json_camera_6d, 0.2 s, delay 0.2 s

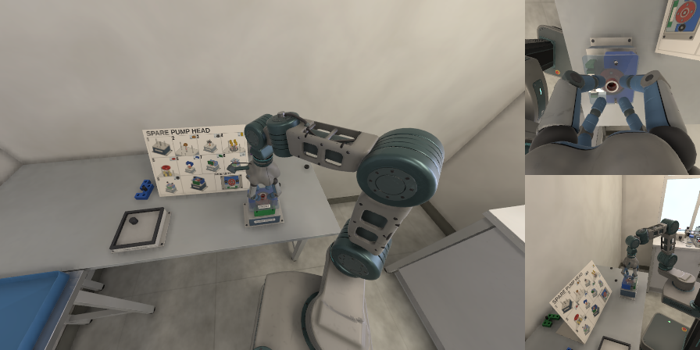R 2 60 642, 1 65 76, 61 -60 51, 40, tips 0 -29 158, 29 0 158, 0 30 158, -30 0 158. Base. Head 12 49. Camera 1540, 0 -66 -75
{"arm": {"position": [0.002, 0.060, 0.642], "rotation": [-0.789, -0.462, 0.405, 0.614, -0.603, 0.510], "gripper": 0.040, "thumb": [0.000, -0.029, 0.158], "index": [0.029, 0.000, 0.158], "middle": [0.000, 0.030, 0.158], "ring": [-0.030, 0.000, 0.158]}, "base": [0.000, 0.000, 0.000], "head": [0.202, 0.851]}

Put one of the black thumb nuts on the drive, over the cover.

{"arm": {"position": [0.044, 0.015, 0.644], "rotation": [-0.407, -0.832, 0.378, 0.900, -0.294, 0.322], "gripper": 0.038, "thumb": [0.000, -0.029, 0.158], "index": [0.029, 0.000, 0.158], "middle": [0.000, 0.028, 0.157], "ring": [-0.029, 0.000, 0.158]}, "base": [0.000, 0.000, 0.000], "head": [0.201, 0.850]}
